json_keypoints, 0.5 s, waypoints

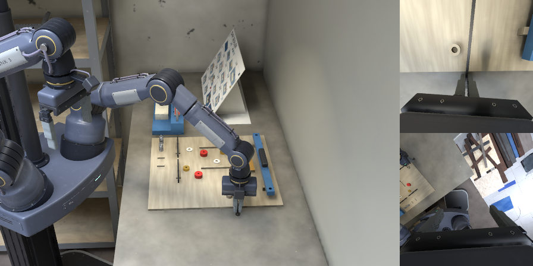R 380 -231 520, 0 0 -100, 0 -100 0, 110. L 633 209 18, 0 0 -100, 92 40 0, 5. Base. Camera 1055 -919 1138, -37 74 -56, 89 45 0
{"right": {"points": [380.5, -231.4, 640.3, 380.3, -166.4, 520.3, 380.3, -296.4, 520.2]}, "left": {"points": [632.6, 209.4, 138.2, 644.3, 214.1, 18.2, 621.4, 204.1, 18.1]}, "base": [0.0, 0.0, 0.000]}

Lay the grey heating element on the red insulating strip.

{"right": {"points": [380.7, -231.4, 640.1, 380.6, -166.4, 520.1, 380.6, -296.4, 520.1]}, "left": {"points": [612.9, 230.3, 183.6, 622.4, 234.1, 63.6, 604.1, 226.0, 63.6]}, "base": [0.1, 0.1, 0.000]}
